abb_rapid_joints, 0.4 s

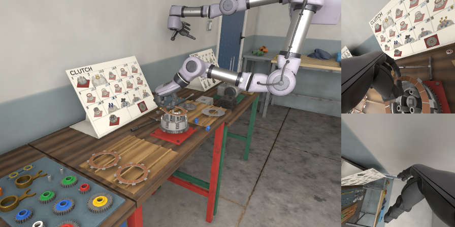R joints 71 -4 17 104 97 -152, 643 -365 338, -59 -67 -45, 68 -71 16, 96, tips 15 -12 123, 26 105 124, 5 106 125, -16 106 122, -40 102 103. L joints 0 11 99 -4 -60 24, 496 365 111, 8 1 -100, -94 -33 -8, 3, tips 15 -30 109, 21 -51 110, 5 -45 63, -12 -42 57, -28 -40 51. Torso joints 599. Base. Camera 104 1197 492, 36 -84 -40, -92 -40 2
T_ROB_R: MoveAbsJ [71.5,-3.9,16.9,104.0,96.6,-152.1], vmax, fine, tool0;
T_ROB_R: g_MoveTo 96.0;
T_ROB_R: Set_thumb [15.0,-12.1,123.1];
T_ROB_R: Set_index [25.9,105.4,124.4];
T_ROB_R: Set_middle [5.0,106.3,125.3];
T_ROB_R: Set_ring [-16.1,106.2,121.7];
T_ROB_R: Set_little [-39.7,102.0,103.2];
T_ROB_L: MoveAbsJ [-0.5,10.9,99.4,-3.8,-59.6,24.2], vmax, fine, tool0;
T_ROB_L: g_MoveTo 2.7;
T_ROB_L: Set_thumb [14.9,-30.2,108.9];
T_ROB_L: Set_index [21.2,-51.2,109.6];
T_ROB_L: Set_middle [5.0,-44.8,62.9];
T_ROB_L: Set_ring [-11.7,-42.1,56.5];
T_ROB_L: Set_little [-27.6,-39.7,51.4];
Set_torso [598.9];
Set_base [0.0,0.0,0.0];

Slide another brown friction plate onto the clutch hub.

T_ROB_R: MoveAbsJ [71.5,-3.9,17.0,104.0,96.6,-152.1], vmax, fine, tool0;
T_ROB_R: Set_thumb [15.0,-12.0,123.1];
T_ROB_L: MoveAbsJ [-0.3,10.8,97.7,-3.2,-58.4,24.2], vmax, fine, tool0;
T_ROB_L: g_MoveTo 0.0;
T_ROB_L: Set_thumb [16.4,-40.8,104.2];
T_ROB_L: Set_index [20.3,-42.4,103.7];
T_ROB_L: Set_ring [-11.5,-41.3,57.1];
T_ROB_L: Set_little [-27.2,-38.9,52.0];
Set_base [-0.1,-0.1,0.0];
